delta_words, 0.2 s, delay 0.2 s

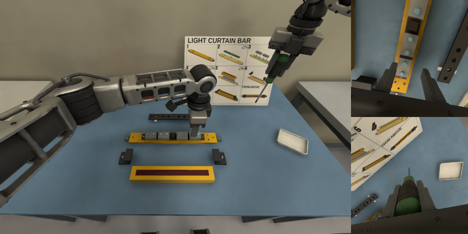R 340 243 423, 0 100 0, 89 0 -45, 29. L 68 408 305, 0 100 0, 0 0 100, 47. Base. Head -2 49. Camera 471, 0 75 66, 100 0 0

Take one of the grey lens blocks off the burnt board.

R right 0 close 10 L right 9 down 27 near 11 tipaway 0 B500500500
